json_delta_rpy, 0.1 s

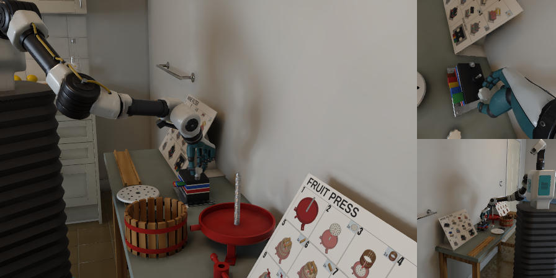R 398 -535 118, -1 0 -100, 96 28 -1, 39, tips 15 20 124, 24 74 125, 6 74 125, -10 40 66, -21 39 60. Base. Camera -539 -1436 596, 71 65 -27, 68 -74 1

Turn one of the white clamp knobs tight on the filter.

{"arm": {"position": {"x": -0.1, "y": -0.6, "z": -0.4}, "rotation": {"roll": 0.0, "pitch": 0.1, "yaw": 7.5}}}
